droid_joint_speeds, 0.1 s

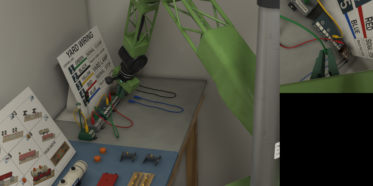R joints 1 55 96 -95 -5 -12, 1032 0 85, 48 8 -87, 83 28 48, 10. Torso joints 816. Base. Camera -586 689 945, 81 -39 -44, -46 -88 -7

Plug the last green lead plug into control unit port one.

[0.11, 0.09, -0.02, 0.70, -0.92, 0.85, 1.00, 0.001, 0.000, 0.000, 0.00]
